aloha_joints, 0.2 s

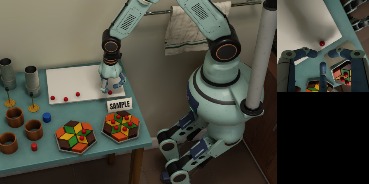R joints 9 26 118 4 28 -127, 405 -65 62, 1 0 -100, -43 90 0, 31, tips 0 -23 133, 20 11 133, -20 12 133. Torso joints 250. Base. Camera 638 1125 1248, -21 -68 -70, -97 22 8
[0.152, 0.445, 2.052, 0.064, 0.480, -2.219, 0.22, 0.000, -0.023, 0.133, 0.020, 0.011, 0.133, -0.020, 0.012, 0.133, 0.250, 0.000, 0.000, 0.000]

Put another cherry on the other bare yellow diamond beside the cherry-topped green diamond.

[0.181, 0.485, 2.067, 0.073, 0.428, -2.238, 0.22, 0.000, -0.024, 0.133, 0.020, 0.012, 0.133, -0.021, 0.011, 0.133, 0.250, 0.000, 0.000, 0.000]
